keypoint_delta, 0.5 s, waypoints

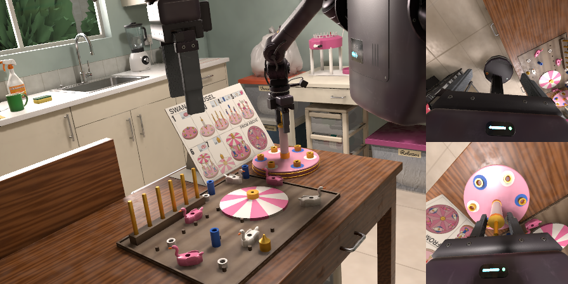R 193 440 1414, 1 100 0, 27 0 -96, 45. L -51 108 541, 0 100 0, -26 0 96, 110. Base. Camera 586, -4 31 95, 99 13 0

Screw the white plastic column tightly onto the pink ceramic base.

R500500501503500482494500515 L500500500 B500500500
